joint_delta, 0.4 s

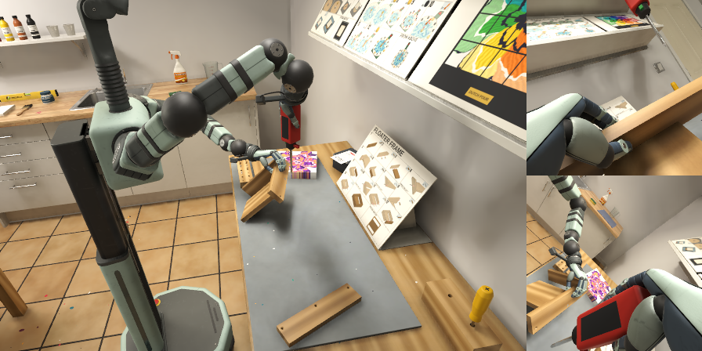R joints 147 48 51 71 70 -68 -124, 483 -289 460, 2 16 -99, 30 94 16, 26, tips -16 17 97, 18 51 103, 5 61 105, -12 61 102. L joints 66 30 82 99 -18 12 -91, 525 -105 194, 24 -75 -61, -61 37 -70, 12, tips 11 -26 104, 14 -50 105, 3 -51 105, -12 -51 102. Torso joints 833. Base. Camera 154 -1069 816, 26 81 -53, 94 -35 -7

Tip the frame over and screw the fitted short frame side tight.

R502395257313393302446485t528548480i499479489m499483494r503492498 L546434514386682536678488t505466482i503520491m501509496r501503499 T502 B500500500
